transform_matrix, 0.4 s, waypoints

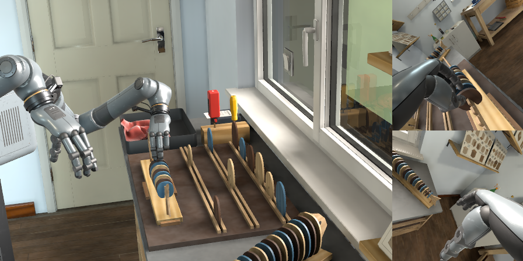R 605 -134 1208, 0 0 -100, 100 0 0, 96, tips 17 -13 122, 29 106 123, 6 107 125, -18 107 121. L 333 444 959, 11 -12 -99, -64 75 -16, 13, tips 17 -32 124, 25 -60 124, 6 -61 124, -13 -41 65. Base. Camera 1608 -946 1727, -58 73 -34, 79 61 -5
right matrix: 0.000 1.000 -0.001 0.605 1.000 0.000 0.000 -0.134 0.000 -0.001 -1.000 1.208; gripper: 0.096; thumb: 0.017 -0.013 0.122; index: 0.029 0.106 0.123; middle: 0.006 0.107 0.125; ring: -0.018 0.107 0.121
left matrix: -0.757 -0.645 0.107 0.333 -0.653 0.747 -0.123 0.444 0.000 -0.163 -0.987 0.959; gripper: 0.013; thumb: 0.017 -0.032 0.124; index: 0.025 -0.060 0.124; middle: 0.006 -0.061 0.124; ring: -0.013 -0.041 0.065
base: 0.000 0.000 0.000

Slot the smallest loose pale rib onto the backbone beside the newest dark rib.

right matrix: 0.000 1.000 -0.001 0.605 1.000 0.000 0.000 -0.134 0.000 -0.001 -1.000 1.209
left matrix: -0.758 -0.644 0.107 0.332 -0.653 0.747 -0.124 0.444 0.000 -0.163 -0.987 0.968; gripper: 0.026; thumb: 0.017 -0.026 0.124; index: 0.026 -0.068 0.124; middle: 0.006 -0.068 0.124; ring: -0.013 -0.040 0.066
